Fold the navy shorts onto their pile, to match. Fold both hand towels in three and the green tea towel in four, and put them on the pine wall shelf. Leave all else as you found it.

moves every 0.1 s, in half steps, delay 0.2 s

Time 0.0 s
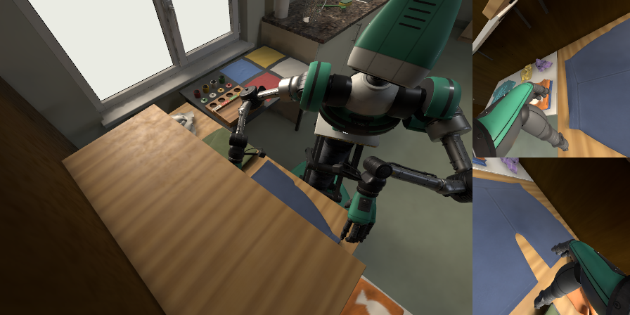C555 R487712354500600500467500406096t515488623i521606624m504606625r487607622l472604602e507677460 L585691309501600500533500595096t515512623i521394624m504394625r487393622l472396602e676662326

hold
B500500495
B500500482
B500500465
B500500449
B500500437
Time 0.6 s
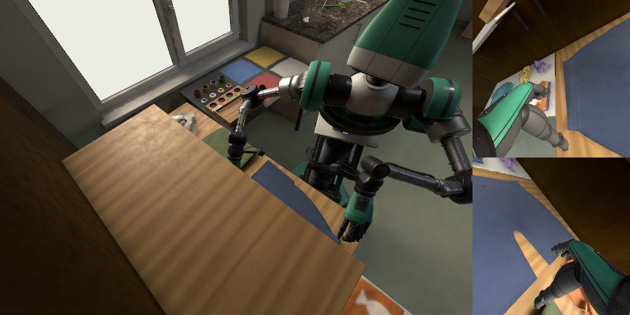C555 R483712361500600500462500407096t515488623i521606624m504606625r487607622l472604602e509677466 L579691311501600500537500593096t515512623i521394624m504394625r487393622l472396602e671662324

B500500430
B500500429
B500500433
B500500442
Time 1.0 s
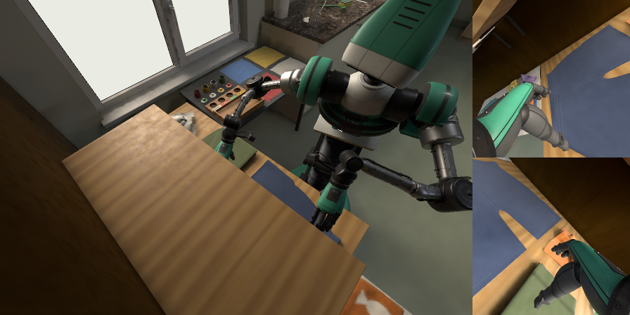C555 R473712388500600500446500416096t515488623i521606624m504606625r487607622l472604602e518677486 L558691321501600500554500584096t515512623i521394624m504394625r487393622l472396602e651662317

B500500456
B500500474
hold
hold
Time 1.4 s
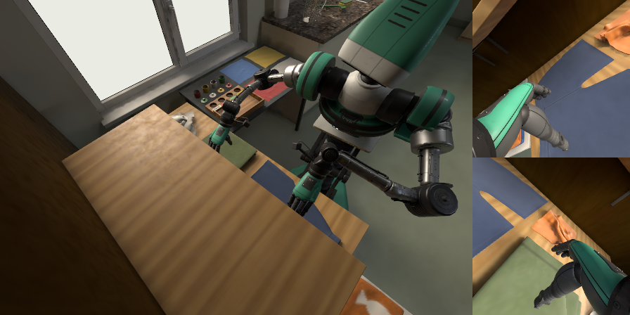C555 R470712408500600500435500424096t515488623i521606624m504606625r487607622l472604602e527677499 L545691331501600500564500577096t515512623i521394624m504394625r487393622l472396602e636662314

hold
hold
hold
R504500491t500505501i500495501m500495500r500495500l500497502 L503508493t500495501i500505501m500505500r500505500l500503502
R510500478t500510501i500490501m500489500r500489500l500492504 L506520483t500490501i500510501m500511500r500511500l500508504
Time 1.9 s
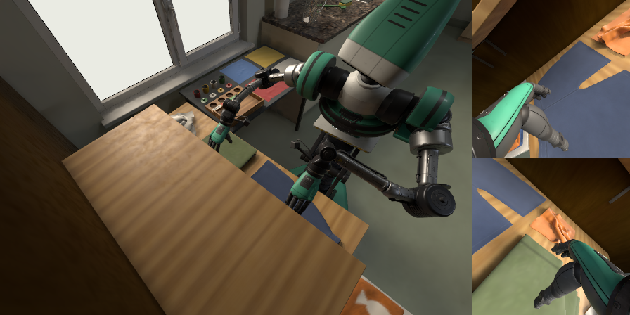C555 R470712408500600500435500424096t515488623i521606624m504606625r487607622l472604602e527677500 L545691331501600500564500576096t515512623i521394624m504394625r487393622l472396602e636662314

R515502461500502500500t500511501i500488501m500488500r500488500l500491504 L511536470500502500500t500489501i500512501m500512500r500512500l500509505
R519504449t500513500i500488500m500488500r500488500l501492504 L514546458t500487500i500512500m500512500r500512500l501508504
R519504439500502500500t500512500i500489500m500488500r500488500l501494503 L515556448499502502500t500488500i500511500m500512500r500512500l501506503
R519504432500502500500t500512500i500489500m500488500r500488500l500491503 L513560443499502502500t500488500i500511500m500512500r500512500l501509502
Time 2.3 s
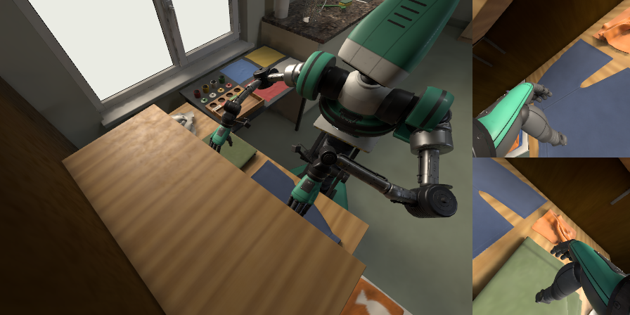C555 R472712403500600500435500424082t515498624i521594626m504595625r488595622l472596606e523675497 L547696327501600500565500576081t515502624i521406626m504405625r488404622l472404606e641665314

R516506429498504499500t500506500i500498500m500498500r500494500l500492502e474522443 L512558438500502500500t500494500i500502500m500502500r500506500l500508502
R513506426498504499500t501520498i500491499m500496499r500495500l500492500e482542434 L510552438500504500500t501480498i500509499m500504499r500505500l500508501
R509508424t500503500i500497500m500496500l500501499 L508546439t500497500i500503500m500504500l500504500
R506508427499502502500t501512499i500492500m500494500l500499498 L506540438499502502500t500488499i500508500m500506500l500503500
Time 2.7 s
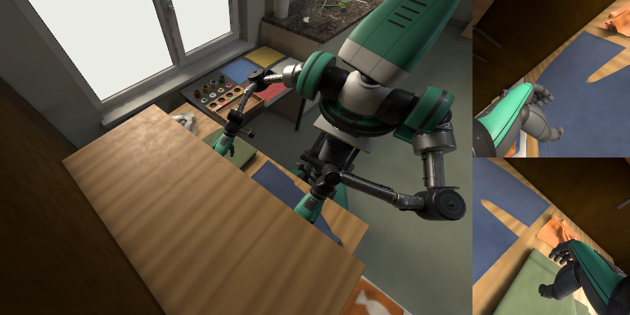C555 R475713389501600500433500426059t515511624i521584626m504585625r488583622l473584611e517678486 L549707315501600500566500575059t515489624i521416626m504415625r488416622l473413609e649668313

R501508428t499493500i500501500m500497500 L504532437t499507500i500499500m500502500
R499508429t500495500i500501500 L502526439t499505500i500499500e511496498
R493508427 L498522437
R491510426 L497518435
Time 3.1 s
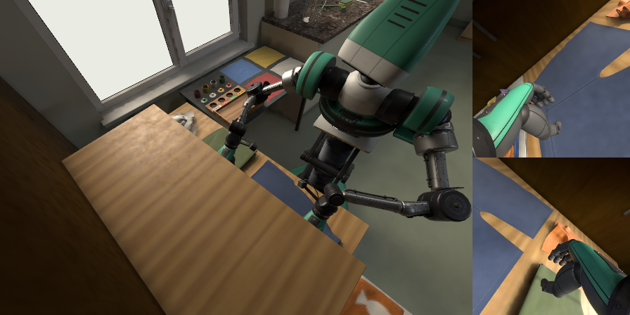C555 R476715373500600500432500426046t515518624i521579625m504580625r488581622l473583609e515685470 L550715302500600500567500574046t515482624i521421625m504420625r488419622l473417609e652669313

R488512423 L495518434
R484514423498502499500 L493518433
R480514422 L489516432
R477516423 L485514430
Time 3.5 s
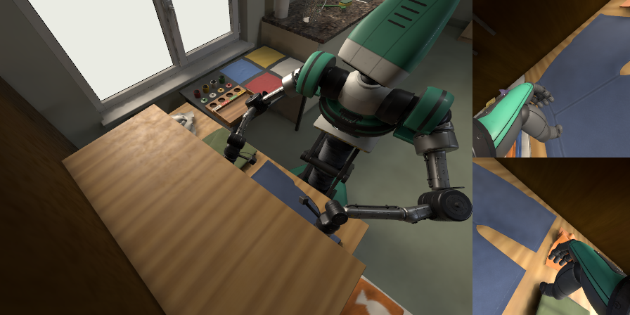C555 R475717358500600501433501426052t515514624i521580625m504580625r488581622l473583609e515688454 L550720289501600500567500574052t514486624i521420625m504419625r488419622l473417609e651669313

R474516422 L484510430
R471516423 L483508432499500502500
R472516427 L483506436
R472514438 L484504445
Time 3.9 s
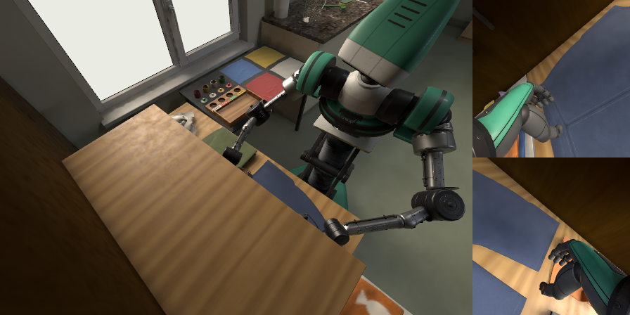C555 R470720342501600501432501426052t515514624i521580625m504580625r488581622l473583609e516687437 L547723275501600500567500574052t514486624i521420625m504419625r488419622l473417609e644668314

R477512453 L486500458
R482508468 L490500471
R491504484 L495498485
R495500496 L500498496500500500500
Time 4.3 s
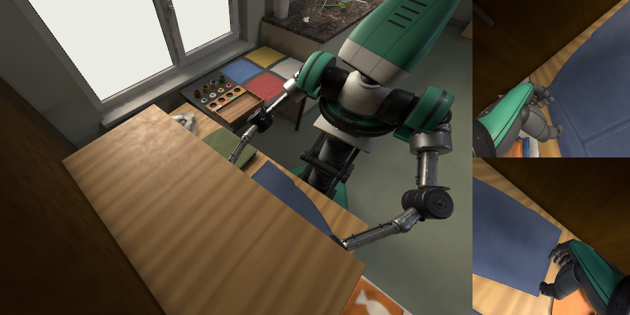C555 R465723330500600501432501426052t515514624i521580625m504580625r488581622l473583609e518682424 L543724264500600500568500574052t514486624i521420625m504419625r488419622l473417609e637668316

hold
hold
hold
hold
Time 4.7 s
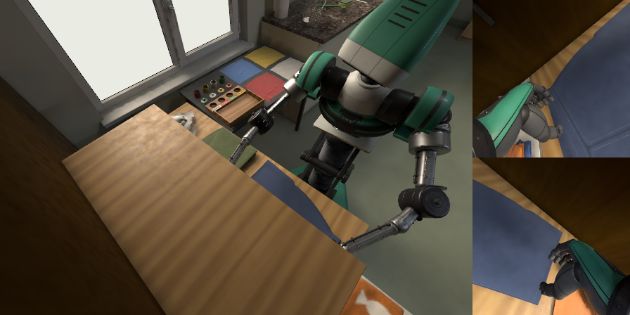C555 R464723329500600500432500426052t515514624i521580625m504580625r488581622l473583609e518682423 L543723263500600500568500574052t514486624i521420625m504419625r488419622l473417609e637667316

hold
R499500502
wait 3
R500496500 L500498500
L500496500
Re492512504 Le506502489
